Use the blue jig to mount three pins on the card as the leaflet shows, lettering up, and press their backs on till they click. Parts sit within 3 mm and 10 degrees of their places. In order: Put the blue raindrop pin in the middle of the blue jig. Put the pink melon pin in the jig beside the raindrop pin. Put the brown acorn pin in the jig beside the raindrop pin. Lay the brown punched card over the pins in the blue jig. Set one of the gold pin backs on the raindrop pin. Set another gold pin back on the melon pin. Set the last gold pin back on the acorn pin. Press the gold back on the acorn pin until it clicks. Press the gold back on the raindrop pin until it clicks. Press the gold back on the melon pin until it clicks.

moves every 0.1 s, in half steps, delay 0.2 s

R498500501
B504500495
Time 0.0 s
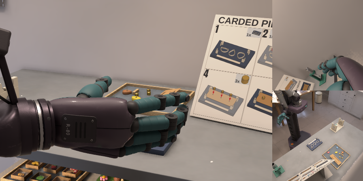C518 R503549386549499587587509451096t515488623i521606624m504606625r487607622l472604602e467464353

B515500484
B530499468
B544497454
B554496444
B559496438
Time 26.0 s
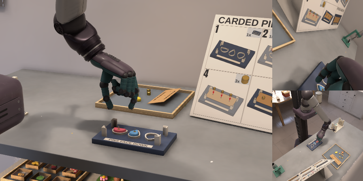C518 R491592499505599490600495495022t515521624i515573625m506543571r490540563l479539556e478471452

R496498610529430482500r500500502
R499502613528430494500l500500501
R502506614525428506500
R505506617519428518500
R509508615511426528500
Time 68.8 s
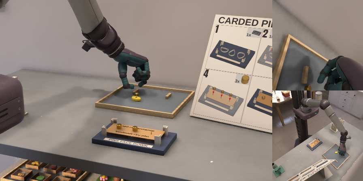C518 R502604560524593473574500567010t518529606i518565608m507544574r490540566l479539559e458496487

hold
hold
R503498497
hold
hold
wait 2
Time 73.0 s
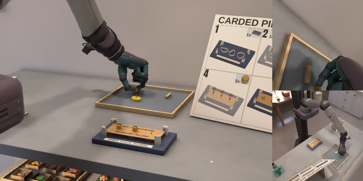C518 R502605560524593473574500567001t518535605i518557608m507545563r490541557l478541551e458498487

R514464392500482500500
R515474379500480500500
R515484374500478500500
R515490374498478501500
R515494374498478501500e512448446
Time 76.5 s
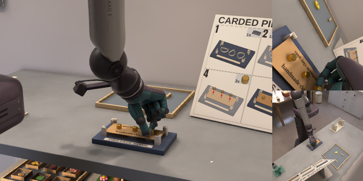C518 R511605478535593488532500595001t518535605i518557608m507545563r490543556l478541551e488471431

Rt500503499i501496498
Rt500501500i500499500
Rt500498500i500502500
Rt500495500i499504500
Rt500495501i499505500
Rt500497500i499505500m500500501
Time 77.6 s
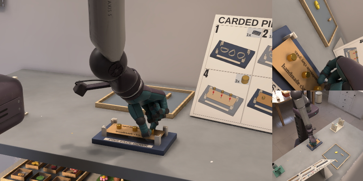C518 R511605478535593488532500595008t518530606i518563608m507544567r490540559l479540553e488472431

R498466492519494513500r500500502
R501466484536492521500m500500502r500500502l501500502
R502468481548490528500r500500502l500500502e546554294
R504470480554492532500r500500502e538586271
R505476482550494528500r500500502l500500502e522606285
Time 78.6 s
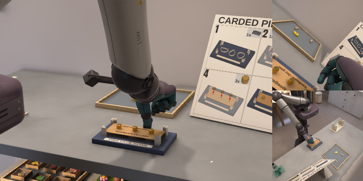C518 R511595475511594531529467590008t517531606i518564608m506543574r490541566l479539560e493489377

hold
hold
hold
hold
hold
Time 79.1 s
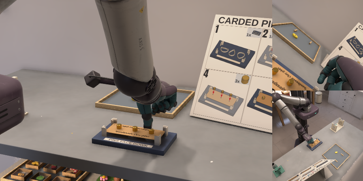C518 R511595476511594533529466589008t517531606i518564608m506543574r490541566l479539560e493491374

Ri500501500
Rt515507503i499509505m500500505r500500502
Rt536524499i498537510m498514535r500499518l501498506
Rt546541488i503560502m497560551r496527549l496510532
Rt533553474i506565485m498604524r492579545l486546544
Rt505554466i508539483m500592496r492599515l479579521
R498498501t489537474i507515489r497574488l484570497
Rt489517487i505503497m501512491l492538484
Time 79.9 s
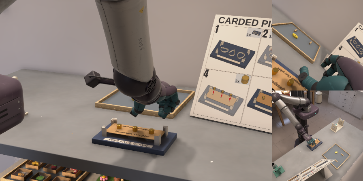C518 R511595476510594533529466589029t566567598i519624613m503598628r486566615l476548592e493491374

Rt496499502i499493507m500491506r501504496l500509493
Rt498483511i492462524m499450519r501473514l501495504
Rt489469515i490428526m500409497r504423508l508457514
Rt477458508i495422514m502412466r506410475l516426492
Rt469459497i499449502m503447450r506434449l516432465
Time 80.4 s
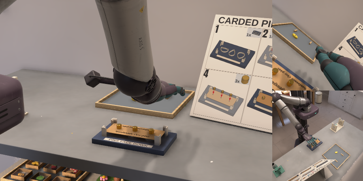C518 R511595476510594533529466589017t557598578i522629611m504632618r483632608l460616591e493491374

Rt477471494r503475454l517467457
Rt487486496r501496479l507494477
Rt494495498i501496499m500500496l501500493
R498504501t499498499l500500497
R498516501t498498499i501496499
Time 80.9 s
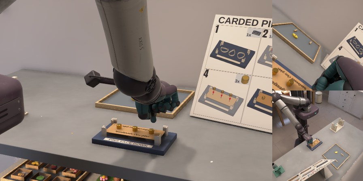C518 R511595476511594533529466589000t525547582i516553626m506543576r490540567l478539563e493491374

R498530501i500497499
R497534499t499499499
R497528499t499499499
R496522500
R497526499
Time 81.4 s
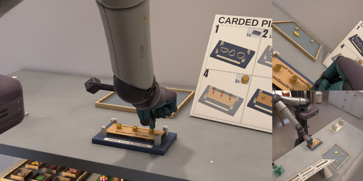C518 R511599476510594533529466589000t522545581i517548625m506544575r490540567l478539560e495494376

R498526501
R498528501
hold
hold
R498514501i500498499
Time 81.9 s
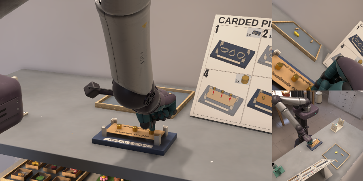C518 R511600476511593534529464589000t521544580i517549625m506544575r490540567l478539560e496495375

R498500501
R498490501
R495482503
R479478507i501497499
R460482514i500498500
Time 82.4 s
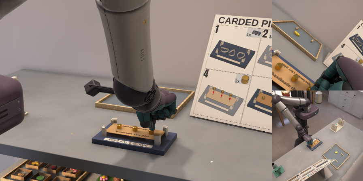C518 R511599476511594533529465589000t521544580i517548624m506544575r490540567l478539560e495494376

R447494520i500499500
R447506520i500502501
R462512513
R481516507
R494518501e511518506
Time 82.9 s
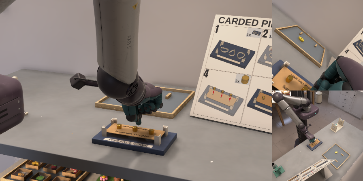C518 R502597479510594533529466589000t521544580i518547624m506544575r490540567l478539560e496487384

R498520501e512522501
R499520498e511522499
R499524498e512522503
R499526498i499499500e511520506
Re510518507
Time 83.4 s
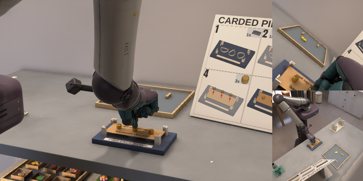C518 R501600480511594534529465589000t521544580i518549625m506544575r490540567l478539560e498490386

hold
R502528499i500498499
Ri500497499
hold
hold
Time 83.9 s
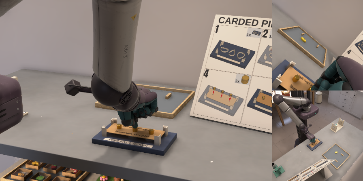C518 R501600480511593535528464589000t521544580i517550625m506544575r490540567l478539560e498491385

R503514501i500496499
R503500501
R501490502
R496482502i500497499
R479478507
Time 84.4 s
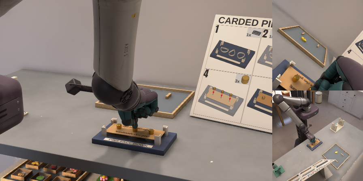C518 R501600480511594534529465589000t521544580i517548624m506544575r490540567l478539560e498490386

R460482514i500501500
R449494519i500502501
R447506520
R464512512i500502501
R481516507
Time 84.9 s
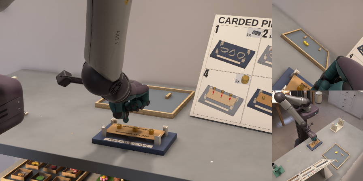C518 R494597482510594533529466589000t521544580i518546624m506544575r490540567l478539560e497485391

R494518501
R497522499
R499520498
R499524498i499500500
R499526498e512526501
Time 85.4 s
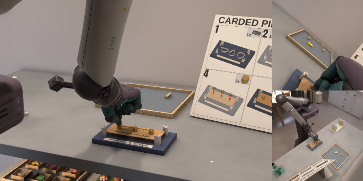C518 R491600484511594533529465589000t521544580i518548625m506544575r490540567l478539560e500487396

Re512524501
R502526499
R503526501
Ri500498499
hold
